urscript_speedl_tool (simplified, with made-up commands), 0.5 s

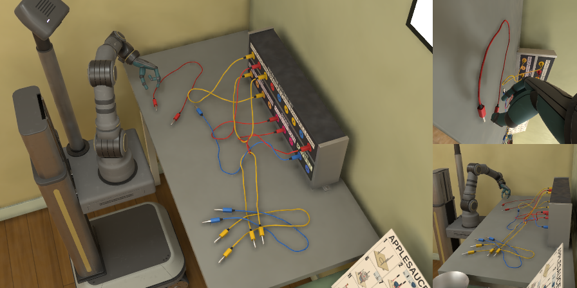R -279 1521 1561, 16 69 -70, 97 0 22, 19, tips 13 18 105, 13 61 105, 6 37 62. Base. Camera 1580, -2 77 64, 100 2 0

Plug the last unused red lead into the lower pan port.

speedl(in_tool([-0.008, 0.002, 0.082, 0.00, 0.00, 0.00]), a=5)
rq_move(229)
set_thumb([0.000, 0.008, -0.001])
set_index([0.000, -0.008, -0.002])
set_middle([0.000, 0.000, 0.000])
set_base([0.000, 0.000, 0.000])
